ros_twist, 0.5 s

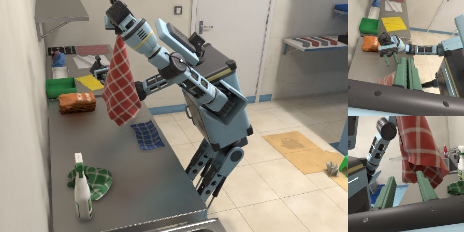R 507 -85 1226, -30 95 10, 95 30 -4, 40. L 493 64 1506, -15 -84 -52, -99 17 0, 2. Base. Camera 737 1601 1887, -28 -84 -46, -95 30 3

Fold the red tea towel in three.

right_twist: {linear: {x: 0.000, y: 0.000, z: 0.000}, angular: {x: 0.00, y: 0.00, z: 0.00}}
right_gripper: {position: 0.040}
left_twist: {linear: {x: 0.000, y: 0.000, z: 0.000}, angular: {x: 0.00, y: 0.00, z: 0.00}}
left_gripper: {position: 0.004}
cmd_vel: {linear: {x: 0.000, y: 0.000}, angular: {z: 0.000}}
